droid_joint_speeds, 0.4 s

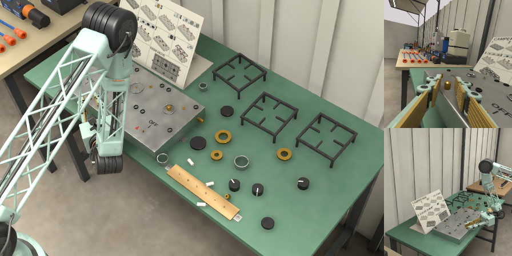R joints -12 68 137 130 100 -19, 642 392 75, 48 87 -10, 88 -48 0, 36. Torso joints 147. Camera 22 -810 1435, 43 46 -78, 67 -74 -6

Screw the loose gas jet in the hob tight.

[-0.02, -0.23, 0.08, 0.07, -0.23, 0.07, 0.78, 0.000]
